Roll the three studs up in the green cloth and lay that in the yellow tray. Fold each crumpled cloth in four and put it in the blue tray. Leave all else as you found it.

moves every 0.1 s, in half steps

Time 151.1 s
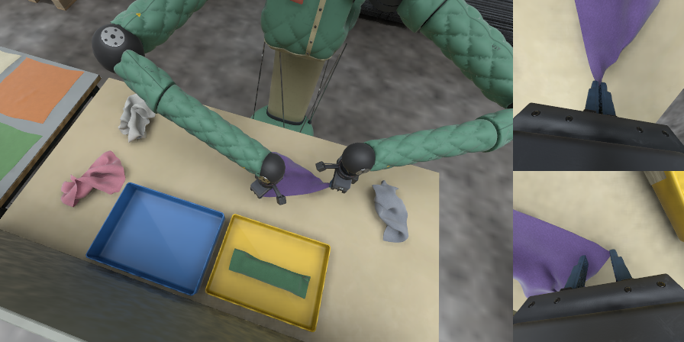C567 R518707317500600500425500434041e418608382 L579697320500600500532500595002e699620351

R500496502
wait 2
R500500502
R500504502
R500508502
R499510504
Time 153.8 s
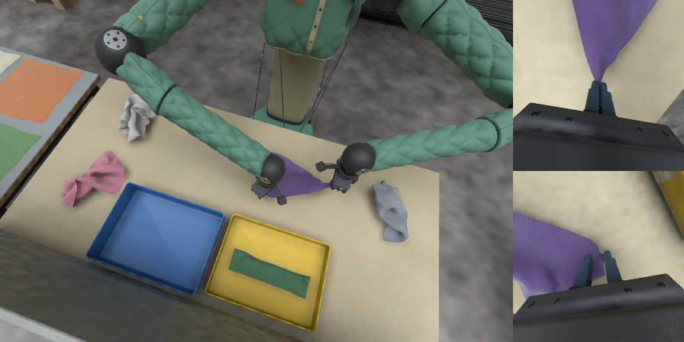C567 R519709317500600500425500433022e419609382 L579697320500600500532500595002e699620351

R499506504500500500495
hold
hold
R499504504
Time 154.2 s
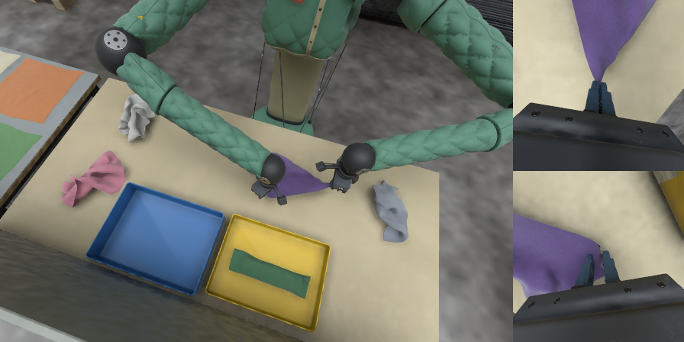C567 R519709317501600501425501433017e419610382 L579697320500600500532500595002e699620351

R499504504498500501495
hold
R499506504
R499506504500500500500
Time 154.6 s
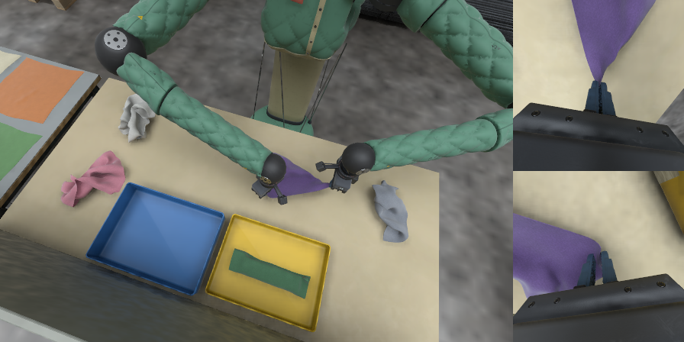C567 R519709318500600500425500433012e419609382 L579697320500600500532500595002e699620351

R499506504500500500497
R499504504500500500497
hold
hold
R499504504498500500497
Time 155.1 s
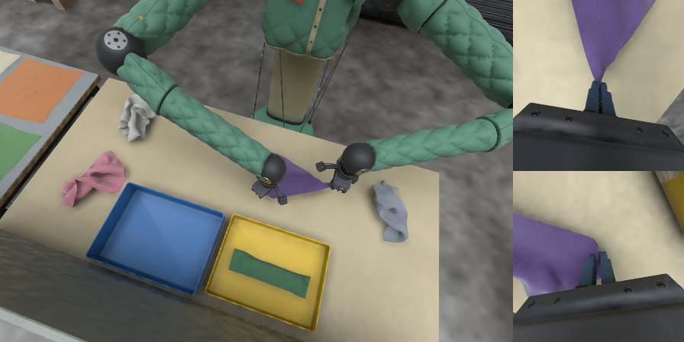C567 R519709318501600501425501433003e419610382 L579697320500600500532500595002e699620351

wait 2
R499504504
hold
R499504504500500502495
hold
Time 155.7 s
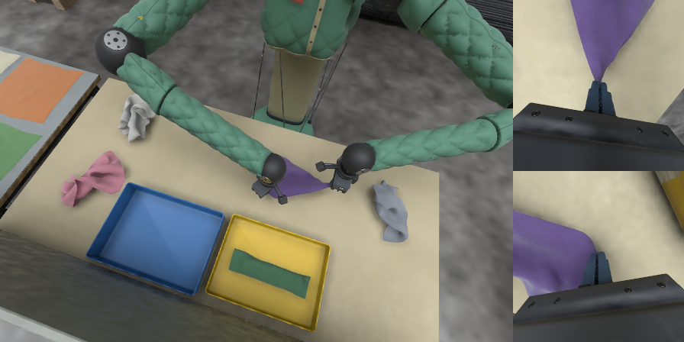C567 R519709318501600500425501433002e419609382 L579697320500600500532500595002e699620351

hold
hold
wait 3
R494484507500502500500 L493480502500506500500
R488462507500504500500e493484504 L487462501500512500500
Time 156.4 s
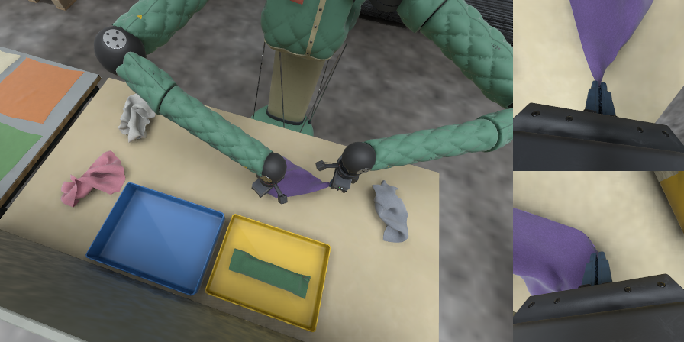C567 R519707318500600500425500434002e419609382 L578695320500600500535500594002e699619351

R483438508498504500500e485470509 L482446499500516500500
R483428510500504500500e483464510 L480440499500518500500
R481422510500506500500e485464509 L479438501500520500500
R477416509500506500500e482462514 L478432497500522500500e480482481
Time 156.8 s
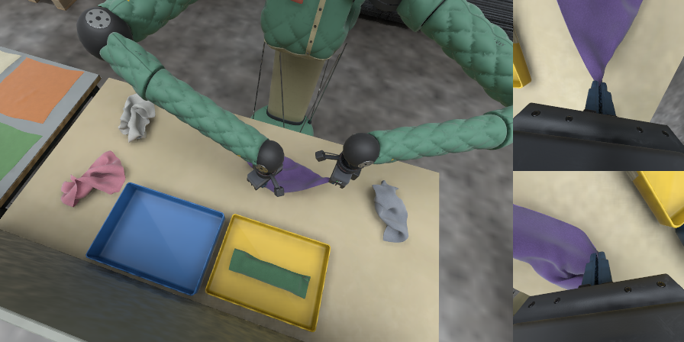C567 R515692320500600499422500437002e414600385 L574682320500600500548500588002e696615348

R477418511500506500500e482464516 L476432496500522500500e473474477
R475418510500506500500e482460516 L472430495500520500500
R472430512502506500500 L471440499500520498500
R471428509502506500500 L470438497500520500500
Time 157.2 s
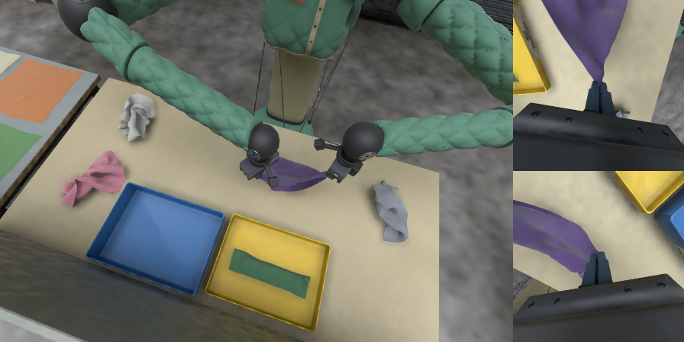C567 R509676321500600500420500440002e408590390 L568668318500600500561500579002e692609344

R466436510500506500500 L466442496500518500500
R465438510500506500500 L464444497500516500500
R460438511500508500500e477472525 L460444496500516500500
R456436510500508500500e477470527 L456444493500518500500
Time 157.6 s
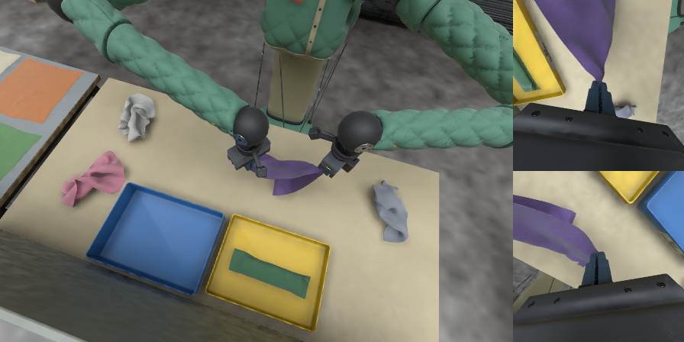C567 R501663323500600499417500445002e402584396 L560657317500600500571500571002e685606339

R452438509500508500500e477478527 L452444492500518500500
R450438508500508500500e476480529 L448444493500518500500
R448444510500506500500e476482531 L448446493498516500500
R448444510500506500500e478484530 L448448493498514500500
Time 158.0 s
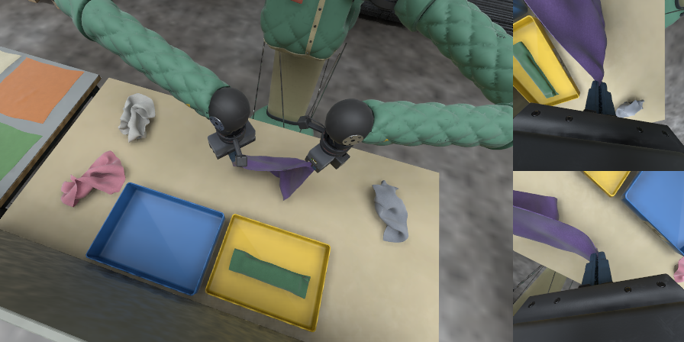C567 R490650325500600499414500449002e395577405 L549645315500600500579500561002e675601333

R448446510502508500500e478486530 L446448494500514500500
R448448510500508500500e481488528 L446452493500516500500
R446450511500508500500e478490531 L444452492500514500500
R445454513500508500500e480492530 L442452494500512500500
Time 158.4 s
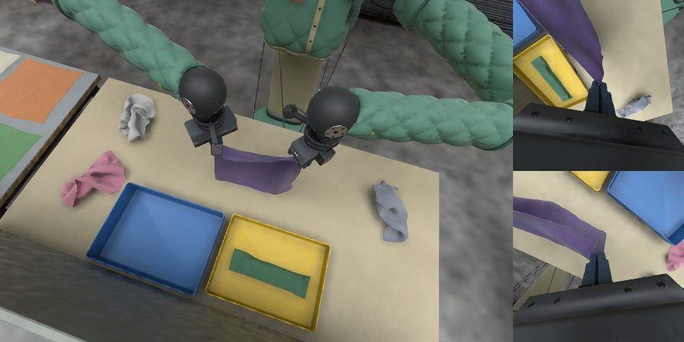C567 R479639326500600500411500454002e389573414 L537635312500600500585500553002e663596328

R438454515500510500500e479492534 L434454493500512502500
R436458517500510500500e476494539 L430456493500512502500
R441462514500508500500 L434460493498512500500
R453470513500506500500 L448470495498508500500
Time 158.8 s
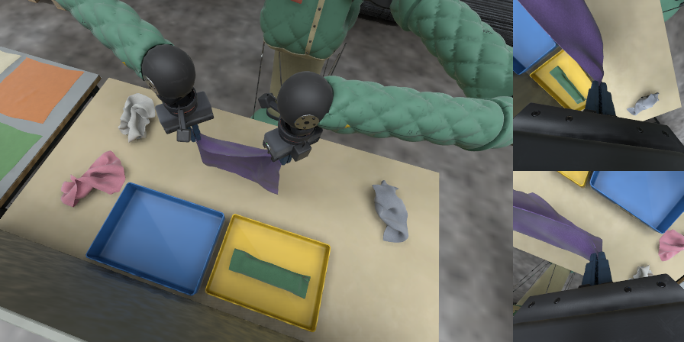C567 R467632329501600499409500460002e383570424 L524627311500600500589500546002e649591323

R477482509 L474482497500504500500
R495492503501502502500 L496492501
R506496501
hold
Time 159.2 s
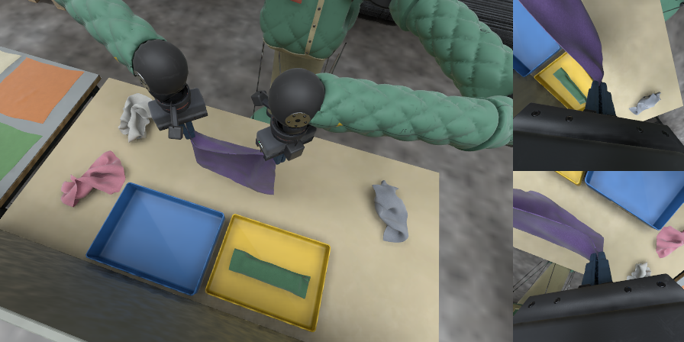C567 R464630330500600500408500461002e382570426 L521626310500600500590500544002e645591322

hold
hold
R501516504 L501518504
R502538507 L502540507
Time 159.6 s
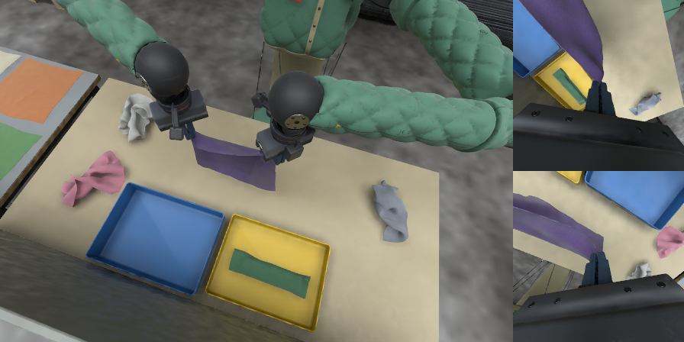C567 R464633330500600500408500461002e382571426 L521629311500600500590500544002e645591322

R504550507e498526491 L504552507e500528498
R506550510e501524490 L506554510e500526500
R508546517e501526490 L508546517
R511542523498500500500e497528495 L508542525
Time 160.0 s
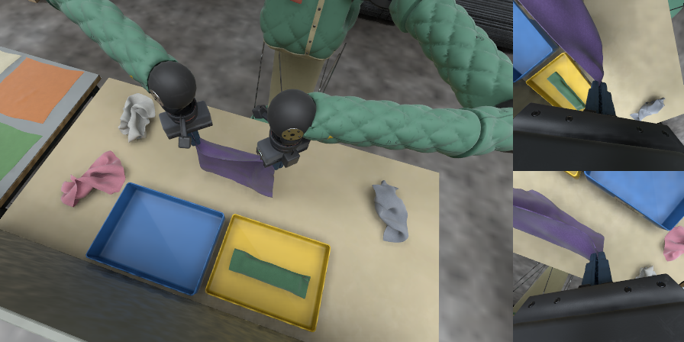C567 R465643332500600500408500461002e381575426 L521639313500600500590500544002e647596322

R511536530e496522499 L511538532
R513536538e496522501 L513538536
R514536541e496522501 L515534539
R516536543 L516534543
